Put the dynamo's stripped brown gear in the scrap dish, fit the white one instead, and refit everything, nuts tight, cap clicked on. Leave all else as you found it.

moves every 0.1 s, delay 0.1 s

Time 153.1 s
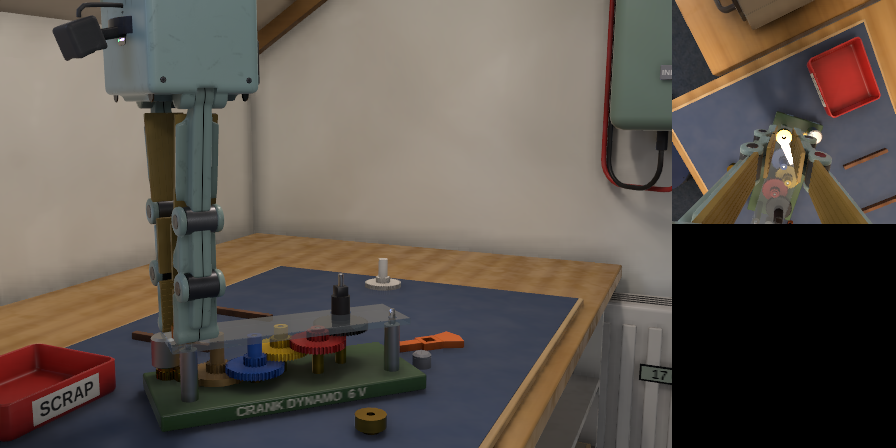C510 R470541392500600500435500576023e550380350

R500500500500460500500
R500500500500460500500
R500500500500460500500
R500500500500460500500
R500500500500459500500
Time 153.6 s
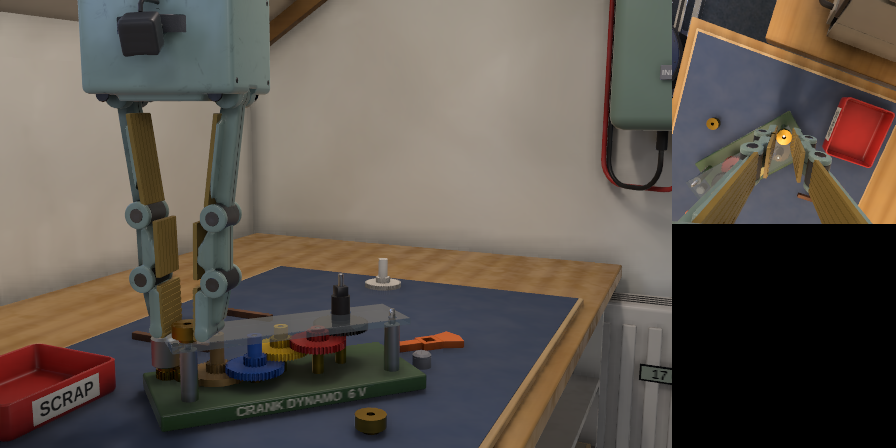C510 R470541392500600500402500518023e550380350

R500500500500459500500
R500500500500460500500
R500500500500460500500
R500501500500460500500
R500501500500460500500
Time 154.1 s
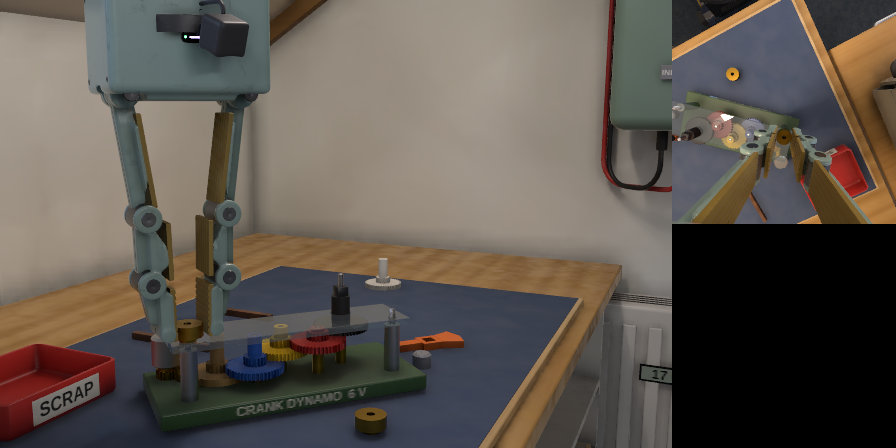C510 R470541392500600500417500444023e550380350

R500501500500460500500
R500501500500460500500
R501501500500460500500
R501501500500460500500
R501501500500460500500
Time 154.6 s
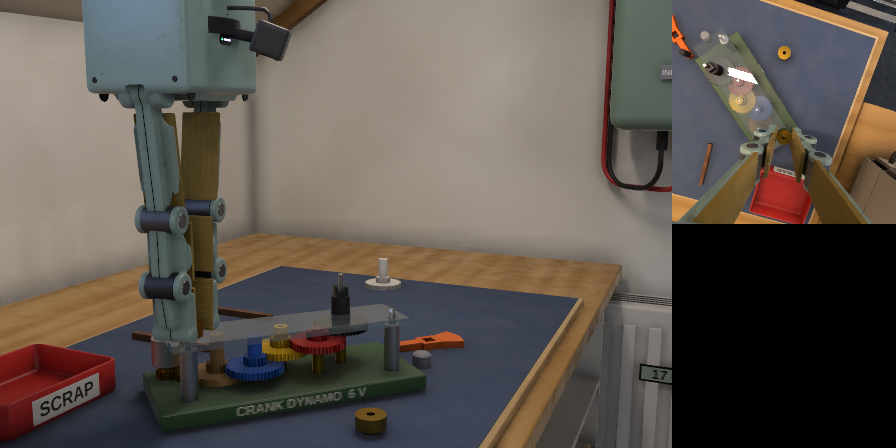C510 R470541392500600500485500401023e550380350

R500501500500460500500
R500501500500460500500
R501501500500460500500
R501501500500460500500
R501501500500460500500
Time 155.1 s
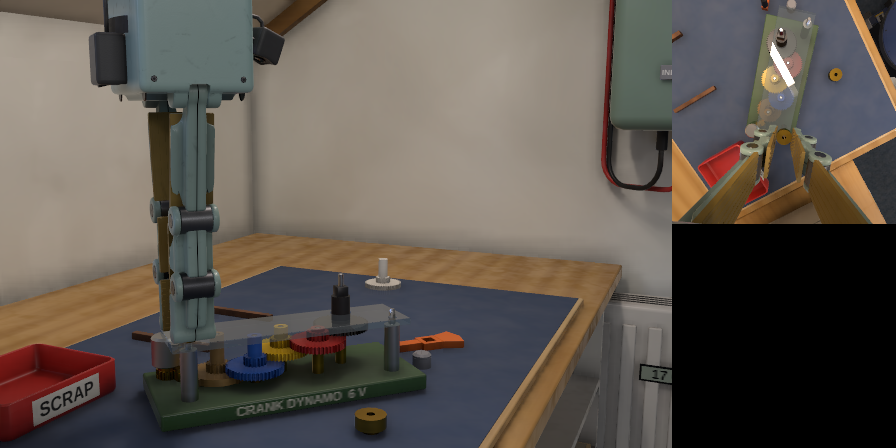C510 R470541392500600500558500418023e550380350

R500501500500460500500
R500501500500459500500
R500501500500460500500
R500501500500460500500
R500501500500460500500
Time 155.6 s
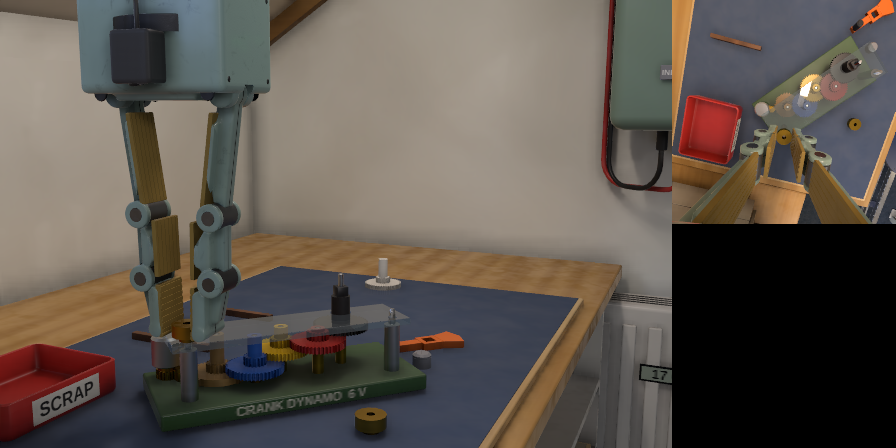C510 R470541392500600500598500481023e550380350

R500501500500459500500
R500501500500460500500
R500501500500460500500
R500501500500460500500
R500501500500465500510
